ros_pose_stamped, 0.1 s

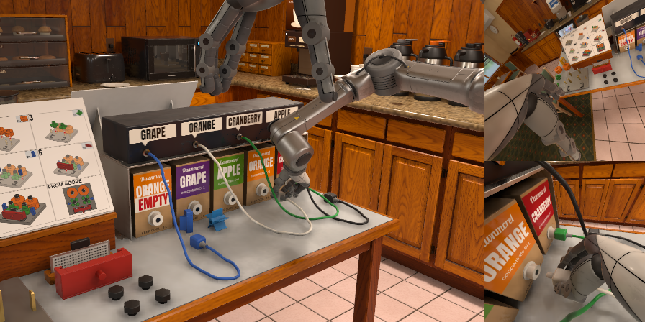R 692 -384 54, 59 -12 -80, -46 -86 -21, 23, tips 15 30 134, 26 70 135, 8 70 136, -11 47 60. L 431 492 508, 0 0 -100, -100 0 0, 104, tips 9 10 133, 25 -112 135, 7 -113 135, -11 -113 131. Base. Camera 260 997 580, 36 -89 -28, -93 -38 2
right_pose: {position: {x: 0.6916, y: -0.3844, z: 0.0545}, orientation: {x: -0.913, y: 0.260, z: -0.314, w: 0.023}}
right_gripper: {position: 0.0234}
right_thumb: {thumb_x: 0.0152, thumb_y: 0.0301, thumb_z: 0.1339}
right_index: {index_x: 0.0261, index_y: 0.0696, index_z: 0.1354}
right_middle: {middle_x: 0.0077, middle_y: 0.0700, middle_z: 0.1355}
right_ring: {ring_x: -0.0112, ring_y: 0.0466, ring_z: 0.0603}
left_pose: {position: {x: 0.4307, y: 0.4916, z: 0.5077}, orientation: {x: 0.707, y: -0.707, z: 0.000, w: 0.001}}
left_gripper: {position: 0.1037}
left_thumb: {thumb_x: 0.0088, thumb_y: 0.0099, thumb_z: 0.1331}
left_index: {index_x: 0.0249, index_y: -0.1125, index_z: 0.1348}
left_middle: {middle_x: 0.0065, middle_y: -0.1126, middle_z: 0.1353}
left_ring: {ring_x: -0.0114, ring_y: -0.1133, ring_z: 0.1313}
base: {forward: 0.0000, left: 0.0000, turn_left: 0.000}

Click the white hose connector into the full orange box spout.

right_pose: {position: {x: 0.6992, y: -0.3876, z: 0.0538}, orientation: {x: -0.913, y: 0.260, z: -0.314, w: 0.024}}
right_gripper: {position: 0.0089}
right_thumb: {thumb_x: 0.0200, thumb_y: 0.0700, thumb_z: 0.1160}
right_index: {index_x: 0.0227, index_y: 0.0479, index_z: 0.1275}
right_middle: {middle_x: 0.0058, middle_y: 0.0481, middle_z: 0.1254}
right_ring: {ring_x: -0.0111, ring_y: 0.0460, ring_z: 0.0602}
left_pose: {position: {x: 0.4307, y: 0.4914, z: 0.5077}, orientation: {x: 0.707, y: -0.707, z: 0.000, w: 0.001}}
base: {forward: 0.0002, left: 0.0000, turn_left: 0.000}
